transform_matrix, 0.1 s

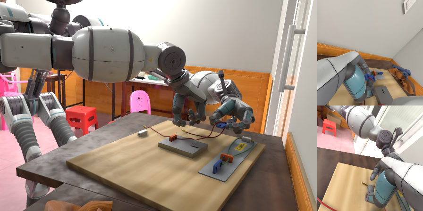R 808 99 817, 0 -2 -100, 28 96 -1, 8, tips 24 38 133, 26 78 136, 9 54 93. L 934 92 848, -6 -93 -37, -100 6 1, 7, tips 24 -37 134, 27 -74 136, 9 -56 79. Base. Camera 1256 -577 1078, -63 74 -24, 75 66 6
right matrix: -0.960 0.280 0.003 0.808 0.280 0.960 -0.016 0.099 -0.008 -0.014 -1.000 0.817; gripper: 0.008; thumb: 0.024 0.038 0.133; index: 0.026 0.078 0.136; middle: 0.009 0.054 0.093
left matrix: -0.017 -0.998 -0.059 0.934 -0.371 0.061 -0.927 0.092 0.928 0.006 -0.372 0.848; gripper: 0.007; thumb: 0.024 -0.037 0.134; index: 0.027 -0.074 0.136; middle: 0.009 -0.056 0.079
base: 0.000 0.000 0.000

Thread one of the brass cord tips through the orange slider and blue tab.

right matrix: -0.923 0.385 0.007 0.804 0.385 0.923 -0.010 0.098 -0.010 -0.006 -1.000 0.806; index: 0.026 0.078 0.135; middle: 0.009 0.055 0.093
left matrix: -0.017 -0.998 -0.059 0.934 -0.371 0.061 -0.926 0.092 0.928 0.006 -0.372 0.848; gripper: 0.000; thumb: 0.025 -0.044 0.132; index: 0.028 -0.069 0.133
